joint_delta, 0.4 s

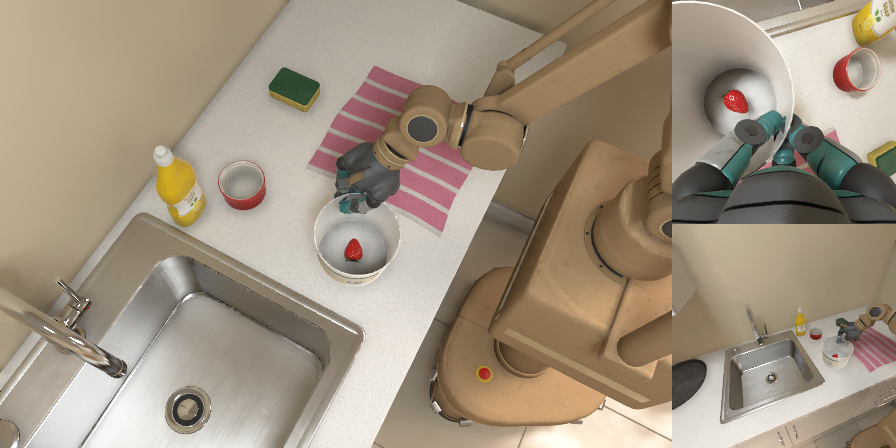R joints -13 24 152 22 63 56, 502 182 1045, 37 43 -83, 68 -73 -8, 0, tips 0 -13 120, 7 4 118, -7 4 119. Torso joints 192. Camera 298 599 1941, 20 -37 -91, -88 -48 0

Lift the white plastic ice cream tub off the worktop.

R501492488502499499517t500525478i474485468m526485467
